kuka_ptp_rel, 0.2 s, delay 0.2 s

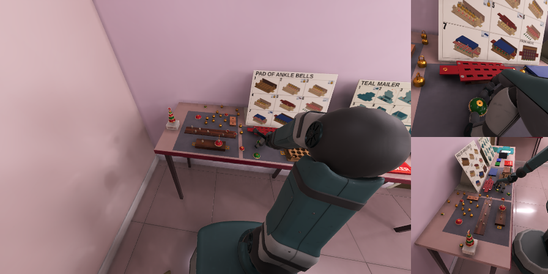R joints 19 11 131 -4 37, 540 -130 -1, 30 28 -91, 68 -73 0, 19, tips 17 22 107, 17 69 108, 6 44 65. Torso joints 476. Base. Camera 21 173 579, 70 0 -72, 0 -100 0

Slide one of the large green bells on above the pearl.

PTP_REL {A1 -3.22, A2 -5.02, A3 -0.07, A4 5.02, A5 0.25}
GRIP(16.3)
SET_thumb({thumb_x 0.0, thumb_y -1.0, thumb_z 0.6})
SET_middle({middle_x 0.0, middle_y -0.2, middle_z 2.5})
